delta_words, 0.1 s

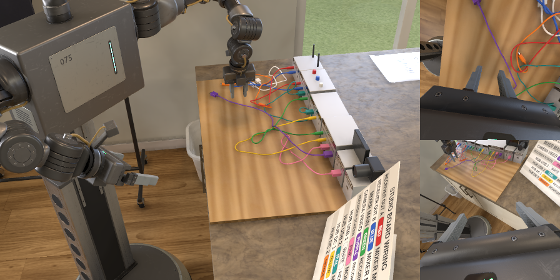R -208 670 764, 51 66 55, 74 0 -68, 110. L 55 915 1444, -2 98 18, 99 0 14, 36. Base. Camera 1028, -4 62 79, 100 6 0

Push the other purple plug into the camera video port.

R left 1 L left 35 down 1 away 61 tipaway 2 ccw 19 tipleft 1 B500500500
